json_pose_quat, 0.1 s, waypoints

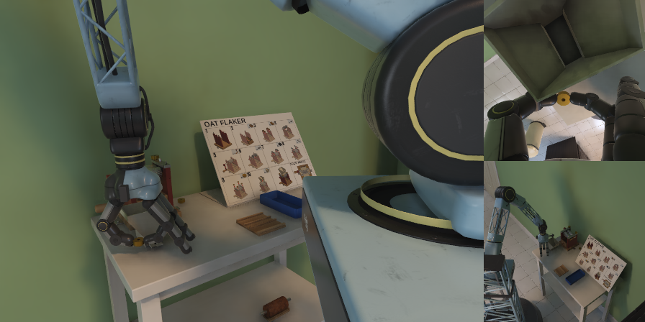R 508 -321 834, 0 0 -100, -99 -13 0, 19, tips 0 -24 157, 30 106 171, 0 19 159, -30 106 171. Base. Camera 216 295 1155, 9 -97 -22, -100 -9 -4
{"arm": {"position": [0.508, -0.321, 0.834], "rotation": [0.000, 0.750, -0.661, 0.000], "gripper": 0.019, "thumb": [0.000, -0.024, 0.157], "index": [0.030, 0.106, 0.171], "middle": [0.000, 0.019, 0.159], "ring": [-0.030, 0.106, 0.171]}, "base": [0.000, 0.000, 0.000]}

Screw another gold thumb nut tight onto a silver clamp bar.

{"arm": {"position": [0.500, -0.311, 0.860], "rotation": [0.000, 0.814, -0.581, 0.000], "gripper": 0.006, "thumb": [0.000, -0.021, 0.156], "index": [0.030, 0.108, 0.170], "middle": [0.000, 0.014, 0.158], "ring": [-0.030, 0.101, 0.174]}, "base": [0.000, 0.000, -0.001]}
